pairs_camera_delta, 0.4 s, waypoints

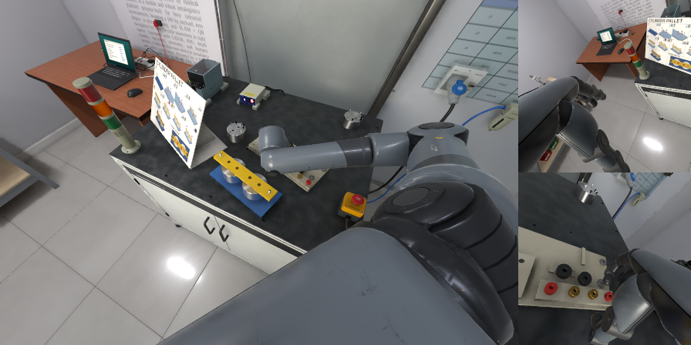R 132 -15 729, 2 58 81, 94 -28 18, 28, tips 17 13 113, 26 70 109, 6 44 75, -13 40 67. L -525 9 139, 0 58 81, 48 71 -51, 96, tips 17 13 122, 29 -106 123, 6 -107 125, -18 -107 121. Base. Head -28 54. Camera 670, 0 -58 -81

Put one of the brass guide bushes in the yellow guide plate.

R: position x=+32 y=+18 z=+32 rotation rx=+0.4 ry=+4.0 rz=+5.2 grip=-8 thumb thumb_x=+0 thumb_y=+8 thumb_z=-6 index index_x=-1 index_y=-6 index_z=-1 middle middle_x=+0 middle_y=+0 middle_z=+0 ring ring_x=+0 ring_y=+0 ring_z=-1 | L: position x=+0 y=+0 z=+0 rotation rx=+0.1 ry=-0.1 rz=+0.0 | base forward=+0 left=+0 turn_left=+0.0
